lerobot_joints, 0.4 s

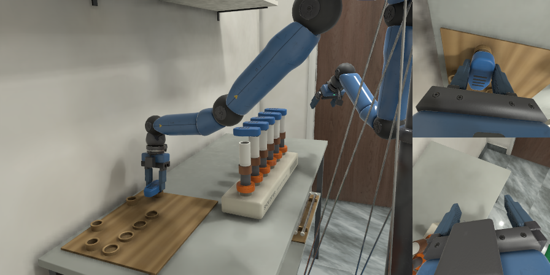R joints 24 -3 131 0 -83 0, 490 -397 258, 65 -29 -71, -40 -91 0, 94. L joints 20 38 44 -9 -84 102, 590 443 55, -8 14 -99, -85 -52 0, 46. Torso joints 712. Base. Camera -453 918 542, 80 -54 -27, -57 -82 -5
{"right_j1.pos": 24.0, "right_j2.pos": -3.4, "right_j3.pos": 130.9, "right_j4.pos": 0.1, "right_j5.pos": -82.6, "right_j6.pos": -0.2, "right_grip.pos": 100, "left_j1.pos": 20.4, "left_j2.pos": 38.2, "left_j3.pos": 44.3, "left_j4.pos": -9.0, "left_j5.pos": -84.4, "left_j6.pos": 102.0, "left_grip.pos": 49, "t1.pos": 712.3, "forward.pos": 0.0, "left.pos": 0.0, "turn_left.pos": 0.0}

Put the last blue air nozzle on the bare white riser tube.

{"right_j1.pos": 24.0, "right_j2.pos": -3.3, "right_j3.pos": 130.9, "right_j4.pos": 0.1, "right_j5.pos": -82.6, "right_j6.pos": -0.1, "right_grip.pos": 100, "left_j1.pos": 20.4, "left_j2.pos": 37.4, "left_j3.pos": 49.1, "left_j4.pos": -9.0, "left_j5.pos": -88.5, "left_j6.pos": 101.4, "left_grip.pos": 40, "t1.pos": 712.4, "forward.pos": 0.0, "left.pos": -0.1, "turn_left.pos": 0.0}
